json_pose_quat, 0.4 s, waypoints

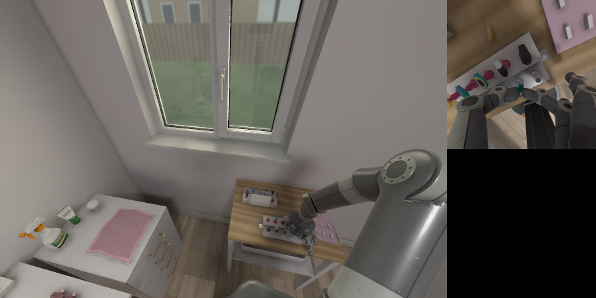R 477 -42 55, -1 -1 -100, -40 -92 1, 3, tips 0 -16 158, 30 95 176, 0 11 161, -30 95 176. Base. Camera 22 187 890, 74 28 -62, 35 -94 0
{"arm": {"position": [0.477, -0.042, 0.055], "rotation": [0.006, 0.979, -0.203, -0.003], "gripper": 0.003, "thumb": [0.000, -0.016, 0.158], "index": [0.030, 0.095, 0.176], "middle": [0.000, 0.011, 0.161], "ring": [-0.030, 0.095, 0.176]}, "base": [0.000, 0.000, 0.000]}

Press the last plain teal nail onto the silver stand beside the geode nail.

{"arm": {"position": [0.476, -0.042, 0.034], "rotation": [0.006, 0.979, -0.203, -0.002], "gripper": 0.000, "thumb": [0.000, -0.012, 0.156], "index": [0.030, 0.094, 0.176], "middle": [0.000, -0.001, 0.154]}}
